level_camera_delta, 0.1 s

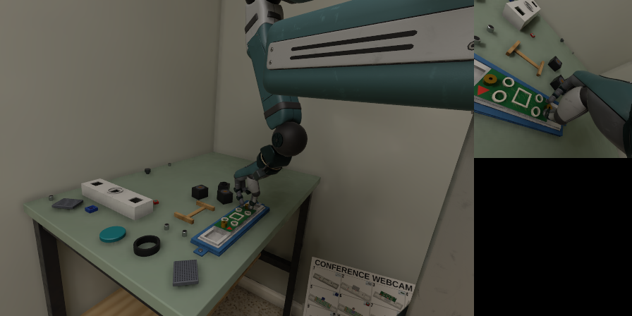R 49 293 608, 7 99 9, -67 -2 74, 8, tips 13 31 124, 16 64 125, 7 44 67. Base. Camera 1133, 2 26 96, 100 -8 0

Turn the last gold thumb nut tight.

R504502502483548529492t503506499i501491498m500500497 B500500500
